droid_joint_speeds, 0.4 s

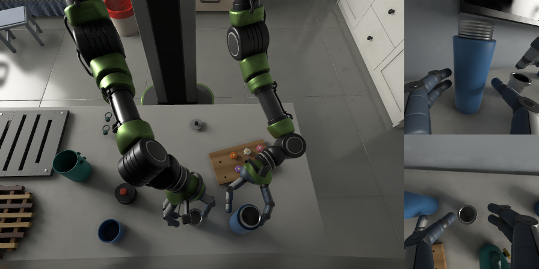R joints -24 37 59 36 -68 90, 708 103 869, 39 6 -92, 16 -99 0, 58, tips 0 -38 145, 12 37 146, -12 37 146. L joints 22 18 56 85 -81 -9, 701 254 841, 92 -35 -17, -35 -94 0, 72, tips 0 45 146, 12 -44 147, -12 -44 147. Torso joints 615. Base. Camera 789 123 1501, -45 2 -89, 2 100 2

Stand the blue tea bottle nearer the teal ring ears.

[0.00, 0.00, 0.00, 0.00, 0.00, 0.00, 0.54, 0.000, 0.000, 0.000, 0.000, 0.000, 0.000, 0.000, 0.000, 0.000, -0.03, 0.07, -0.11, 0.02, 0.03, -0.04, 0.43, 0.000, 0.000, 0.000, 0.000, 0.000, 0.000, 0.000, 0.000, 0.000, 0.000, 0.000, 0.000, 0.000]
